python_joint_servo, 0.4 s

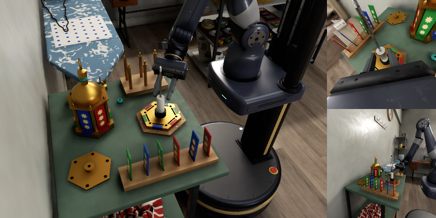R joints 9 30 127 105 48 26, 436 102 100, 54 64 -54, 77 -64 0, 36. Torso joints 480. Base. Camera 671 752 683, -25 -68 -68, -94 34 0
arm.servo_j([0.165, 0.531, 2.221, 1.826, 0.845, 0.454])
arm.gripper.move(0.036)
torso.move(0.480)
base.move(0.000, 0.000, 0.000)

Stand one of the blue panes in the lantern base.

arm.servo_j([0.230, 0.365, 2.166, 1.264, 0.908, 0.794])
arm.gripper.move(0.050)
